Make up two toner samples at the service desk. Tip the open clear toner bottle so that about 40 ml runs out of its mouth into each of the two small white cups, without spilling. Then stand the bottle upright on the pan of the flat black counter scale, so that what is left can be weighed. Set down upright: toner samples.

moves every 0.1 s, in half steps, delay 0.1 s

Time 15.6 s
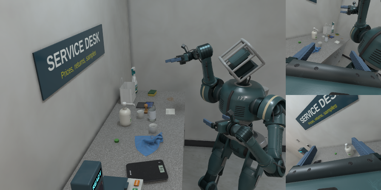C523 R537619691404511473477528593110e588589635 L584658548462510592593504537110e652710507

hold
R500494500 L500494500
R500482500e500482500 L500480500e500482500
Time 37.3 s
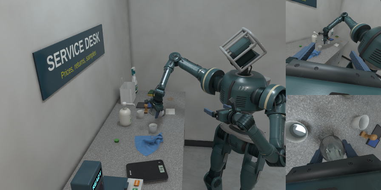C523 R508713670482593531456464582056e552619704 L584642548462510592593504537110e652695507

R485496552492536497500
R483498552494536497500
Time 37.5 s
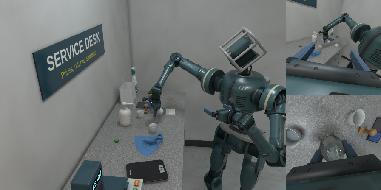C523 R507713676487594530467467588056e554620707 L584642548462510592593504537110e652695507

R483500552494536497500
R485502552493536495500
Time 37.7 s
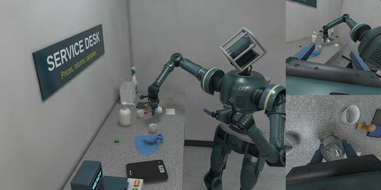C523 R505713681493596529478470593056e555622710 L584642548462510592593504537110e652695507

R484504550491534495500
R484508548493534495500
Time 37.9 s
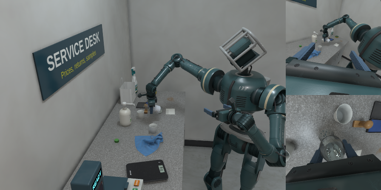C523 R503713687498596527491473596056e556623711 L584642548462510592593504537110e652695507

R486512545493534495500
R487512539494528497500
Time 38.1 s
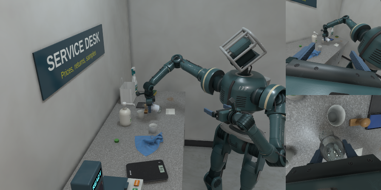C523 R501714692503597524502476597056e557626712 L584642548462510592593504537110e652695507

R491510531496522496500
R494508521498516498500
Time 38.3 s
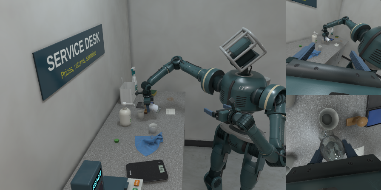C523 R500715696507598520513479597056e557628713 L583642548462510592593504537110e652695507

R495506512498512498500
R497502506
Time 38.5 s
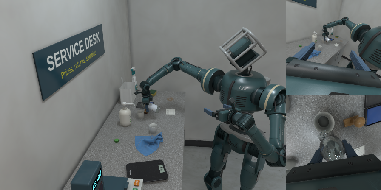C523 R499716698510598519519480596056e557630714 L584642548462510592593504537110e652695507

hold
hold
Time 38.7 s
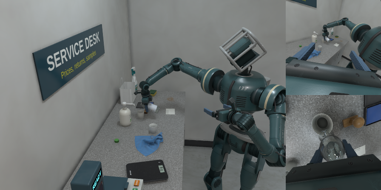C523 R498717699510598518521480596056e556631714 L583642548462510592593504537110e652695507

R504502498499500494500
R508506497497500486500e490520495
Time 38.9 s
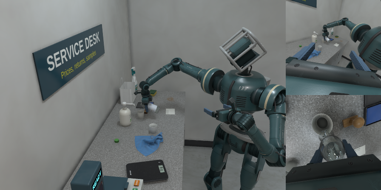C523 R498717699510598518521480596056e556631714 L584642548462510592593504537110e652695507

R512514497496500480500e483520487
R514516497498500478500
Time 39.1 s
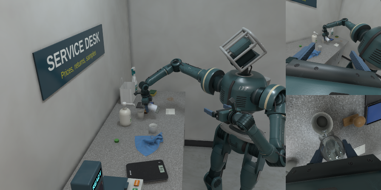C523 R499718699517597517520480596056e554635713 L584642548462510592593504537110e652695507

R514514497498500476500
R510512497496500476500
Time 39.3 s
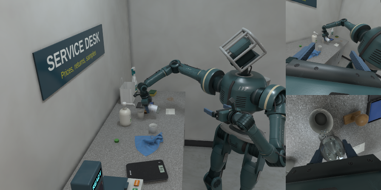C523 R501719699523596516519479596056e553635711 L584642548462510592593504537110e652695507

R508508497496500474500
R506504499496500474500
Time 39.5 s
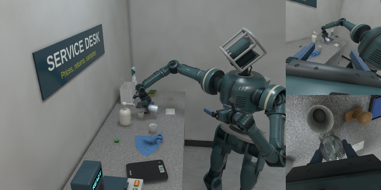C523 R502721698534593514517479596056e547634704 L584642548462510592593504537110e652695507

R502498500498500480500
R502496500499500486500
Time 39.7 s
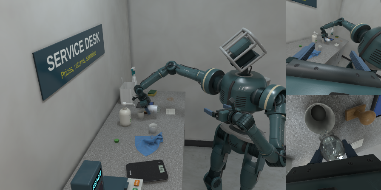C523 R503721698541590513515479597056e545634702 L584642548462510592593504537110e652695507

R502494500499500490500
R502496500499500492500
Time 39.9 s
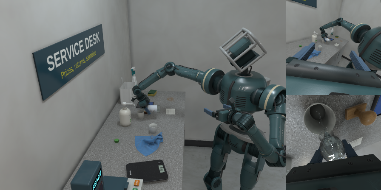C523 R503721698545588513514479597056e543635699 L583642548462510592593504537110e652695507

R500496500499500492500
R500498500499500494500
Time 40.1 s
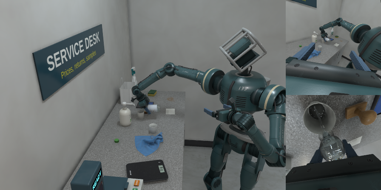C523 R503721698548587512513479597056e542636697 L584642548462510592593504537110e652695507

R500498500500500496500
R500498500500500496500
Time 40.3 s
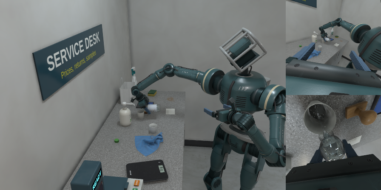C523 R503720698550586512513479597056e541637696 L583642548462510592593504537110e652695507

hold
R500498500e495496492
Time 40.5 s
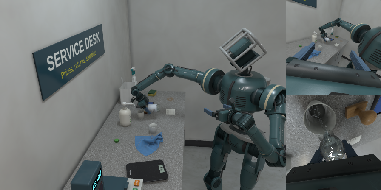C523 R503720698551585512512479597056e540637695 L584642548462510592593504537110e652695507

R500498500500500498500e495494488
Re495494488
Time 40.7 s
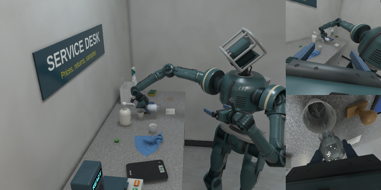C523 R503720698552585512512479597056e540637694 L583642548462510592593504537110e652695507

R502498500500500498500
R500498500e493494487
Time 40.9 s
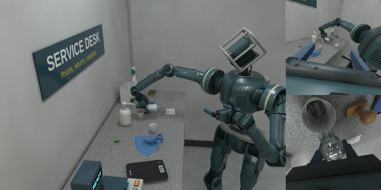C523 R503720698553584512512479597056e539636693 L584642548462510592593504537110e652695507

R500498500500500498500e492492481
Re492492483
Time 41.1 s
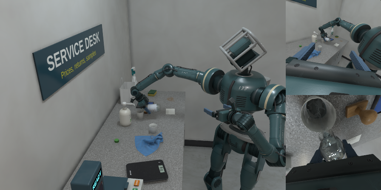C523 R503720698553584512512479597056e538636692 L584642548462510592593504537110e652695507

hold
hold
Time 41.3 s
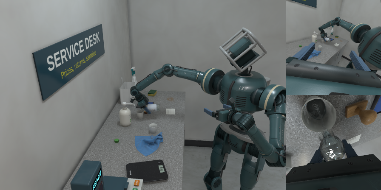C523 R503720698554584512512479597056e538635690 L583642548462510592593504537110e652695507

hold
hold
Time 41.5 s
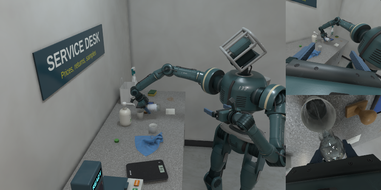C523 R503720698554584512512479597056e538635690 L584642548462510592593504537110e652695507

Re497496492
R500498500
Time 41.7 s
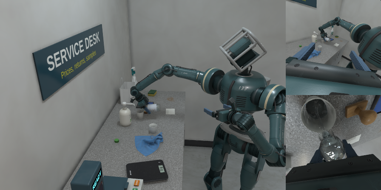C523 R503720698554584512512479597056e538635690 L584642548462510592593504537110e652695507

R500498500500500498500e492494479
R500498500e490494475
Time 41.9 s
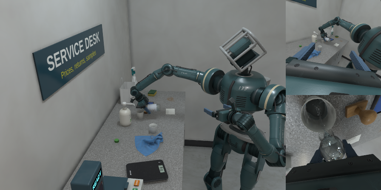C523 R503720698554584511512479597056e537634688 L584642548462510592593504537110e652695507

R498498500e497498490
R498498502500500502500e505500512
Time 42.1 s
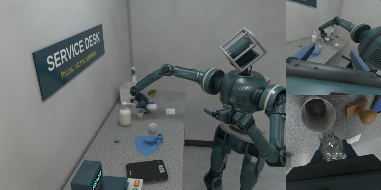C523 R503720698554583511512479597056e536633686 L584642548462510592593504537110e652695507

R500504502501500512500e517486533
R500510502504500522500e528474546
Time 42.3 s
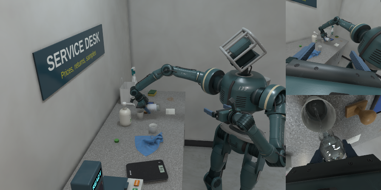C523 R503720698554583511512479597056e536634687 L583642548462510592593504537110e652695507

R498508500505500530500e537470557
R494502499505500534500e541468555
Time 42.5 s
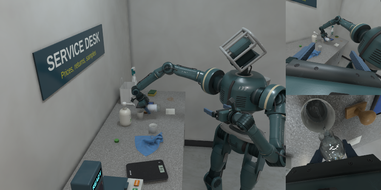C523 R503721698547587513514479597056e539631692 L584642548462510592593504537110e652695507

R490496499503500532500
R490490499502500528500
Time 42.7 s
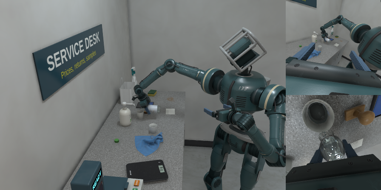C523 R502721698536592514516479596056e544627698 L584642548462510592593504537110e652695507

R490486501502500526500
R490484501504500524500
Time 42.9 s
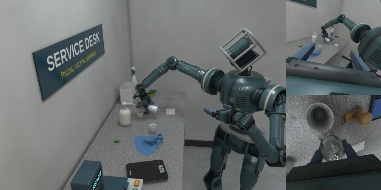C523 R501720698526595515519480596056e547624701 L584642548462510592593504537110e652695507

R490486501504500518500
R492490501503500512500
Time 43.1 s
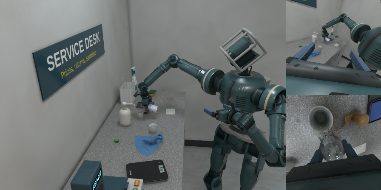C523 R500719698517597516521481596056e550621704 L584642548463510592593504537110e652695507

R496496502501500506500
R500498500
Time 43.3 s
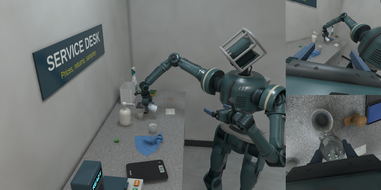C523 R499718698512598517522480596056e551619704 L584642548462510592593504537110e652695507

hold
hold
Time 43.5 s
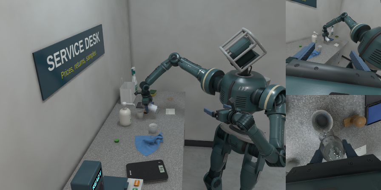C523 R499718699511598517522481596056e552619704 L584642548462510592593504537110e652695507

hold
hold
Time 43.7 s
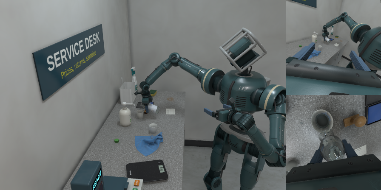C523 R499718698511598517522481596056e552619704 L584642548462510592593504537110e652695507

hold
hold
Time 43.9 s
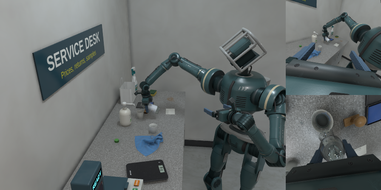C523 R499717698511598517522481596056e552619704 L584642548462510592593504537110e652695507

hold
hold
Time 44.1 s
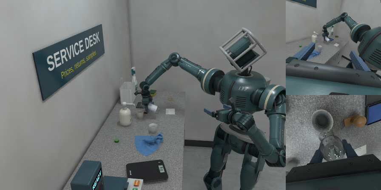C523 R499717698511598517522481596056e552619704 L584642548462510592593504537110e652695507

hold
hold
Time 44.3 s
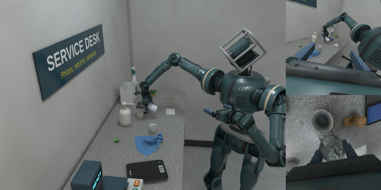C523 R499717698511598517522481596056e552619704 L584642548462510592593504537110e652695507

Re503504506
Re510518521
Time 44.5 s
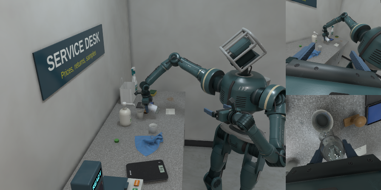C523 R499717698511598517522481596056e552619704 L584642548462510592593504537110e652695507

Re515532533
Re517540535
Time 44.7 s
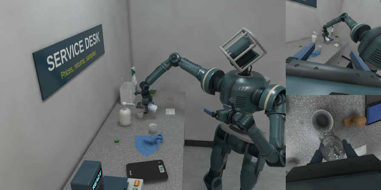C523 R499717698511598517522481596056e552621706 L584642548462510592593504537110e652695507

R500500500e517544533
R502502500e517546531
